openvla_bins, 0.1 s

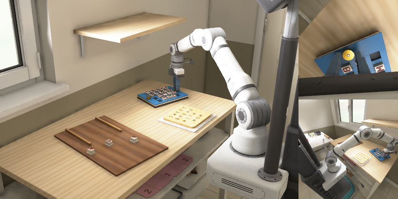R 156 -70 2139, 1 92 38, 29 36 -89, 31. Base. Camera 834, 0 -92 -40

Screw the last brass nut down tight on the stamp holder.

128 122 126 128 128 128 72 128 128 128
